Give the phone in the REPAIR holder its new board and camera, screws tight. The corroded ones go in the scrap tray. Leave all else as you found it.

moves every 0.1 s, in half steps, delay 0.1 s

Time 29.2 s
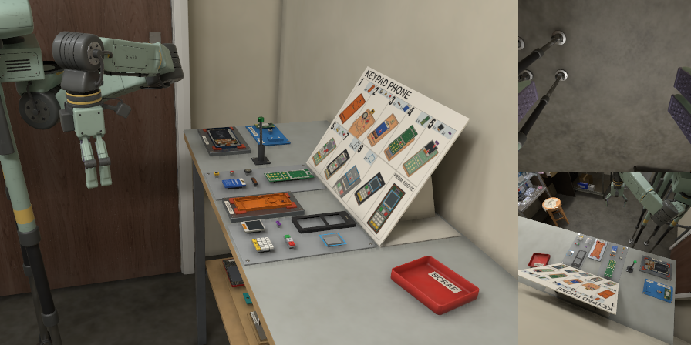C524 R420610490500600500545500411120e442574574

hold
B505499500
B517496500
B533492500
B546488501
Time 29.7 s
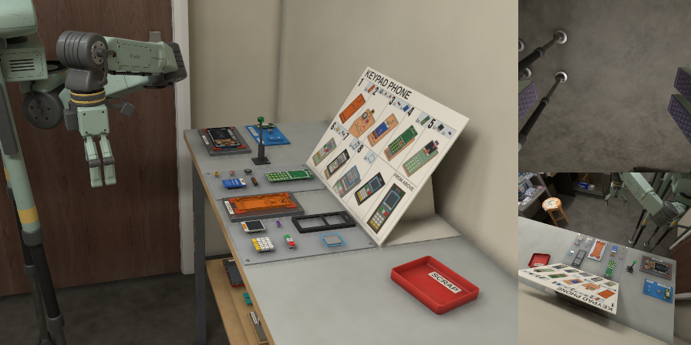C524 R426609492501600500545500411120e449574576

B552487501
B550488500
B543489500
B530493500
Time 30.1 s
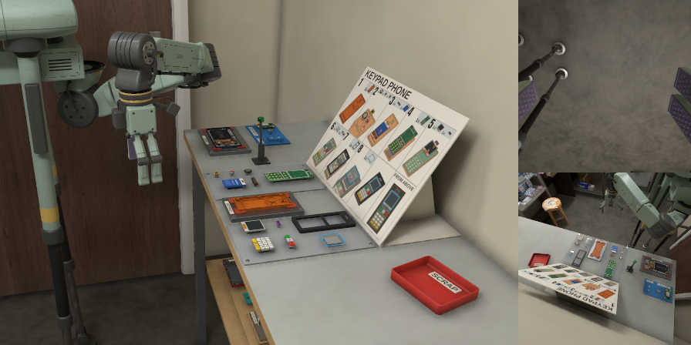C524 R448610496500600500545500411120e470574580

B514497500
hold
hold
hold
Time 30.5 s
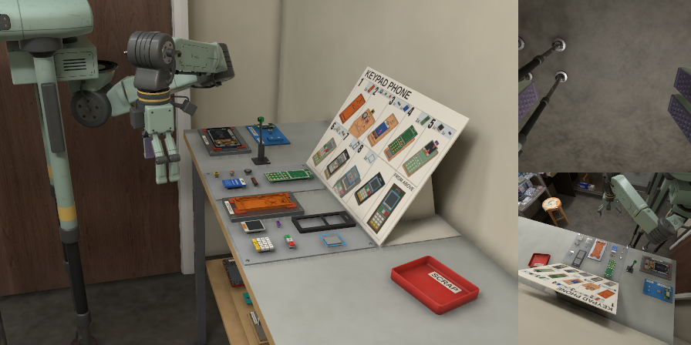C524 R451609497500600500545500411120e473574581

hold
hold
hold
R507498514501500497500
R518494534501502496500
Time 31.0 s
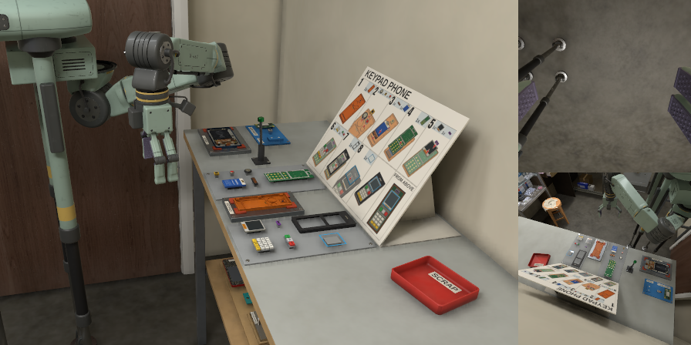C524 R451610497501600500545500411120e473574582

R533488565502504493500
R547486590503504490500
R554484606505504490500e505500598
R556482610507504489500e497498601
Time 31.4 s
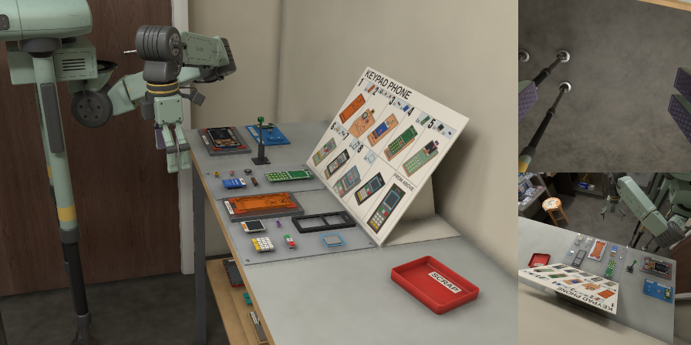C524 R459607513507600501543498410120e475573599

R556482612506504487500e480476611
R558480615506506487500e471478616
R558480615506506487500
R558482611507504489500e459486606
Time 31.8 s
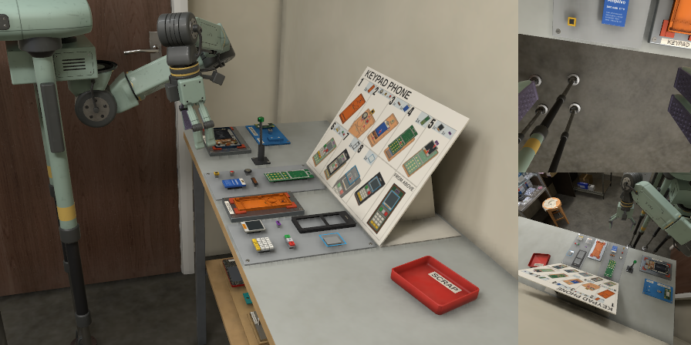C524 R471603537516599504539497408120e470571623

R558482611507504489500e451484602
R557480613506504487500e450496598
R556482612506504487500e440492593
R558482611508504487500e439498585
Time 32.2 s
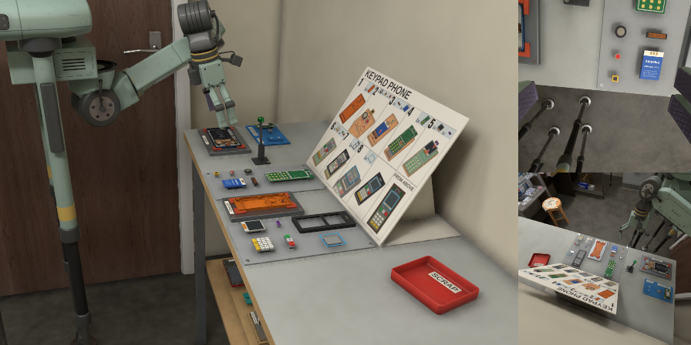C524 R483599561525597507536497407120e458568645

R556480612508504487500e440502576
R558482611507504489500e431498573
R555482608507504489500e437502563
R550484599506504487500
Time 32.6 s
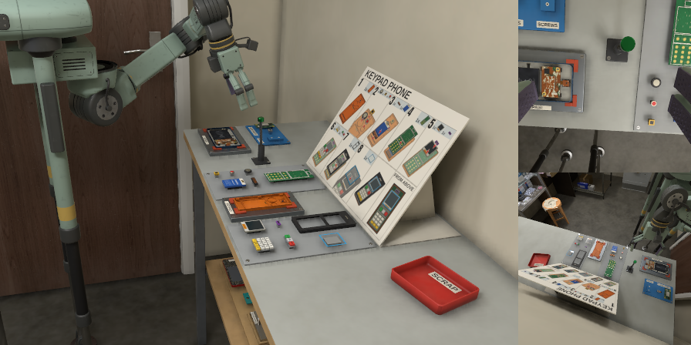C524 R495595585533594510533499405120e444569660

R539488575505504490500
R526492548
R511496519503500497500
R504500505
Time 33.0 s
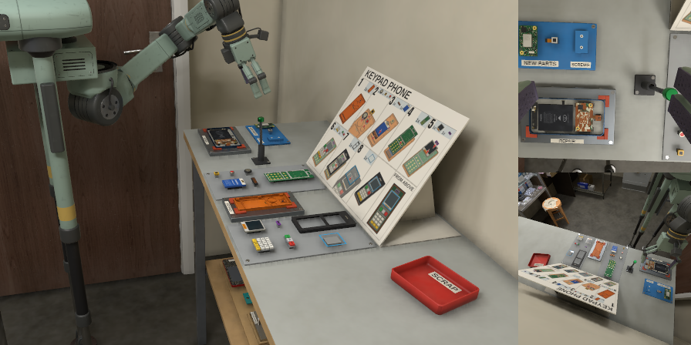C524 R502593599538592512530500405120e439572665

hold
R500500500
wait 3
R499500498
hold
